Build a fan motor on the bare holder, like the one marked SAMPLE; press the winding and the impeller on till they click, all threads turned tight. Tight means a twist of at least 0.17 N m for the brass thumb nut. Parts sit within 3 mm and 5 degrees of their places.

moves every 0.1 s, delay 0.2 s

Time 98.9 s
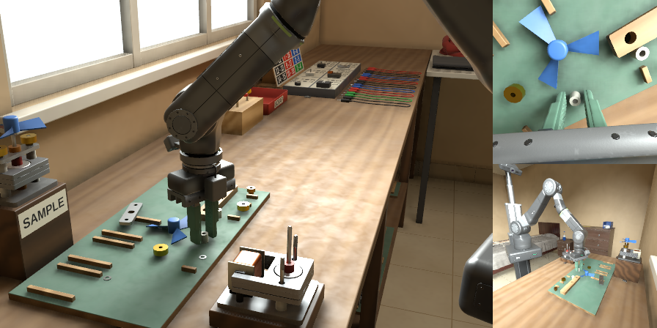C520 R481613461500600500571500570024e532482435

hold
hold
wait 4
R503488498
R505477493500499500500
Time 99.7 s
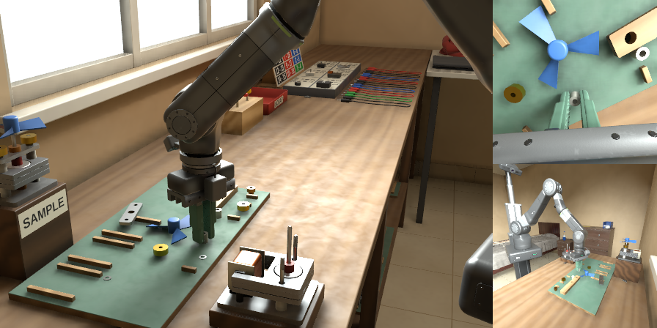C520 R481613461500600500571500570014e532482434

R510469483500496500500
R516468473500494500500
R520469467500492500500
R520471465500492500500
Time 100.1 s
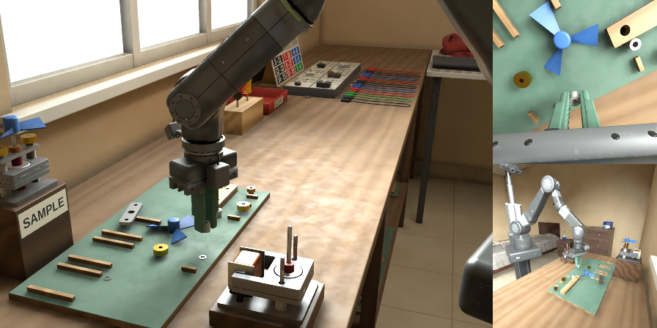C520 R482605457500600500570500572014e537476432

R520472464499492500500
R521473463499492500500
R522475463500492500500
R522476462500491500500
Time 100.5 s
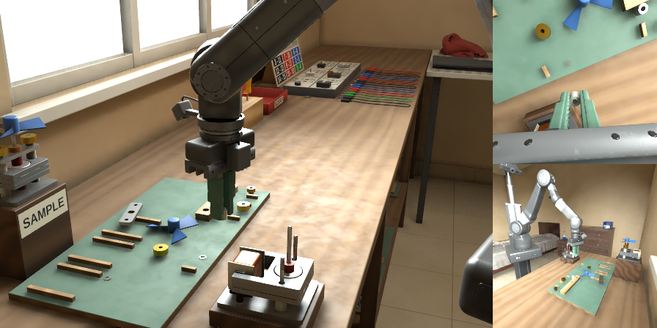C520 R490593442500600500561500579014e549464422

R522477462499491499500
R522479461499491499500
R523482460500491500500
R523487460500491500500
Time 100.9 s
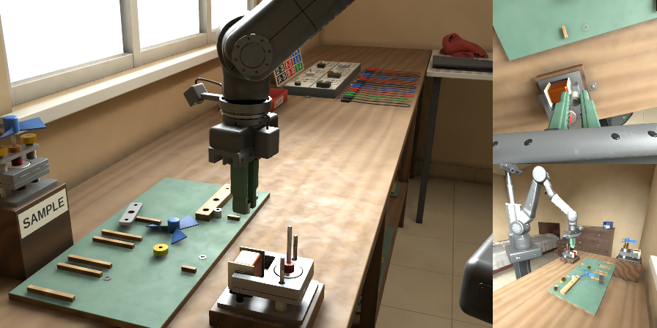C520 R499582425500600500550500587014e562456414

R520501465499493500500
R516515473499494500500
R509520485
R503517496
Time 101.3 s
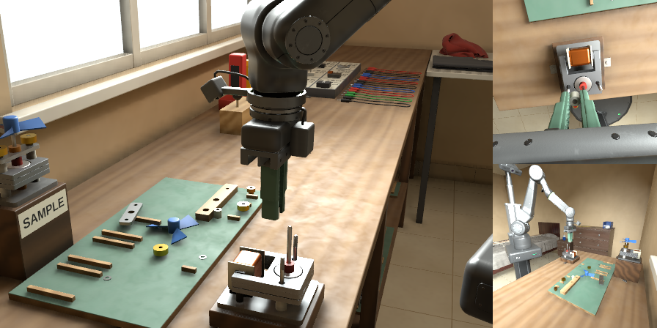C520 R508578408499600500538500592014e571451408

R501509501
R501502501500500500500
hold
hold
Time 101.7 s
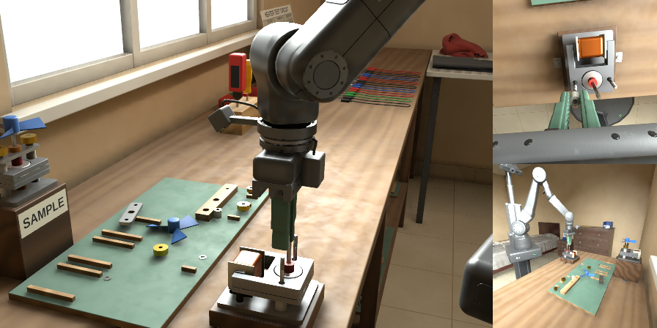C520 R510585404500600500536500593014e568453405

hold
hold
R501500501
R500500501
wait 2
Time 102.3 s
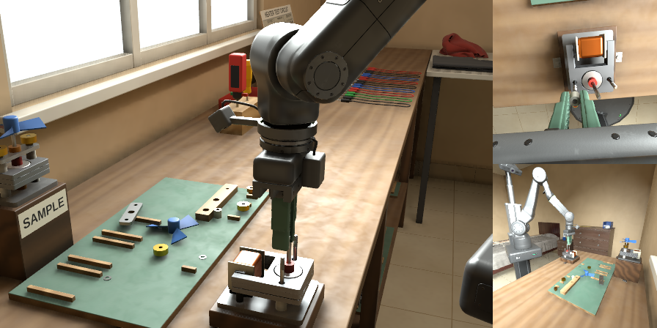C520 R510585404500600500536500593014e568453405

hold
R501504501
R501507501
R501506500
R501504500
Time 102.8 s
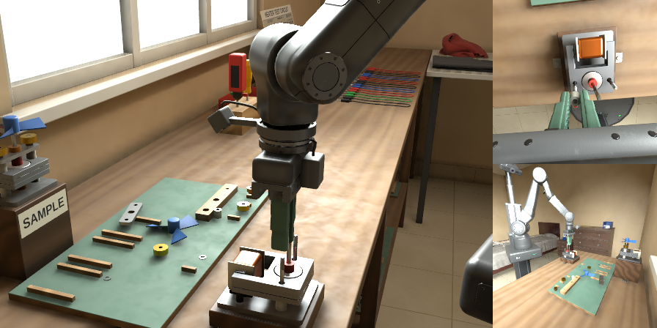C520 R510586404500600500536500593014e567454404

R501505501
R501507501
hold
R501501500
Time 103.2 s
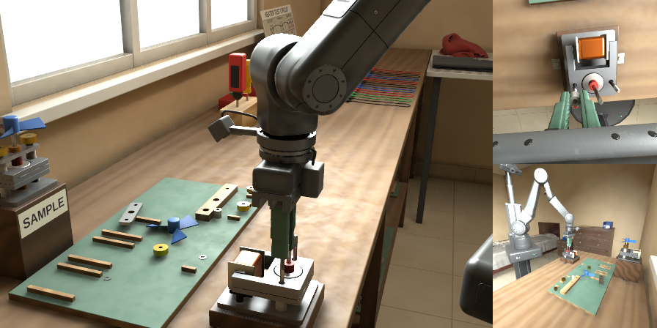C520 R510588404500600500536500593014e565455404

hold
hold
R501513501
R501525501
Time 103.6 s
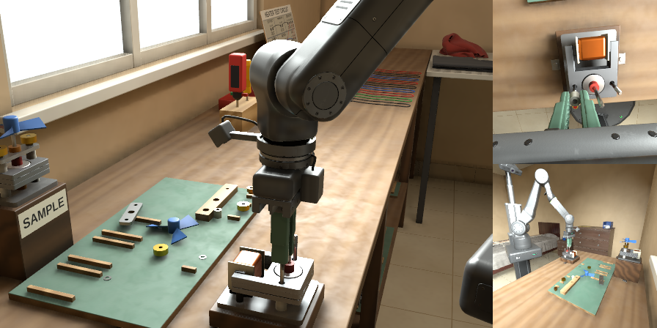C520 R510590404500600500536500593014e564455403

R500522500
R501510500500500500510
R502502501500500500509
R501500501
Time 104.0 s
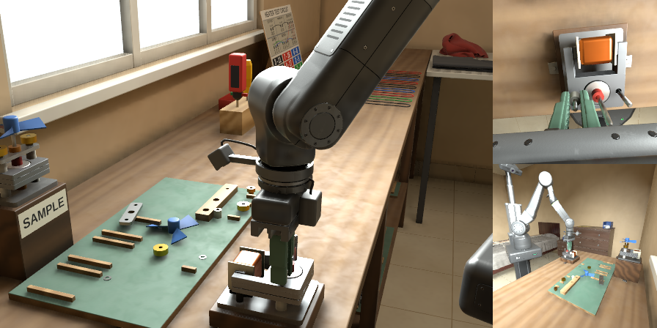C520 R510598404500600500536500593014e558459402

hold
hold
hold
hold
hold
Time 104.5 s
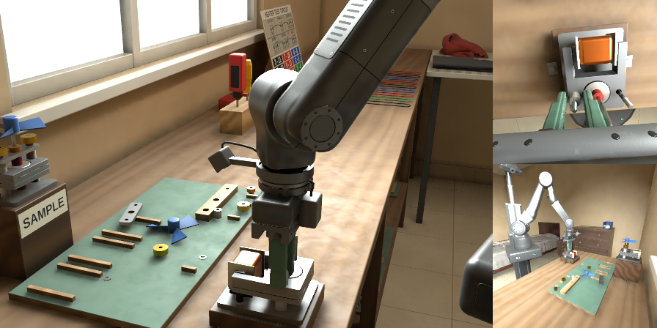C520 R510598405500600500536500593023e557460402

R501487500
R501472500
R501458502
R499452507500500501500
R494461523501500503500
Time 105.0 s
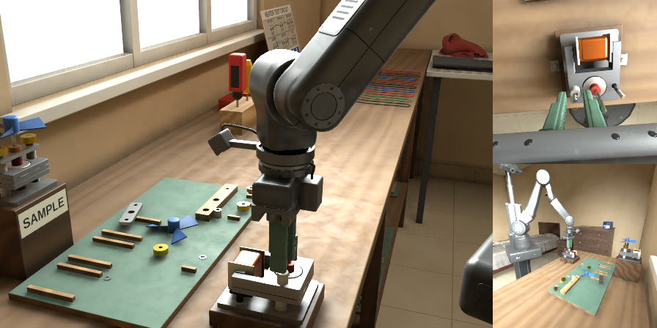C520 R510590405500600500536500593023e562457403

R489478540502500505500
R486494551502500505500
R485505553502500506500
R485512553503500506500
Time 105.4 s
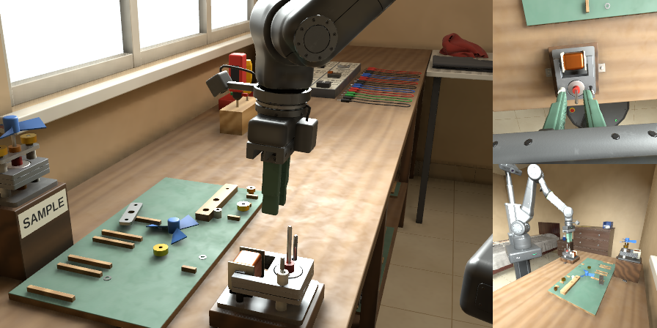C520 R507576417495600502536500593023e573450410

R486515553503500506500
R486517552503500507500
R486519551503500507500
R486520551503500506500
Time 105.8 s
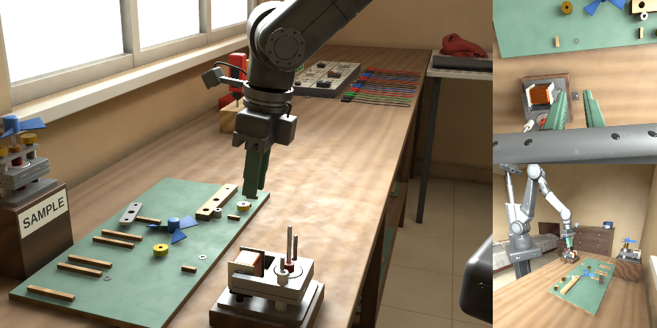C520 R501582439486599505536500593023e567453418

R486521551503500506500
R487523550503500506500
R487524549503500507500
R487526547502500507500
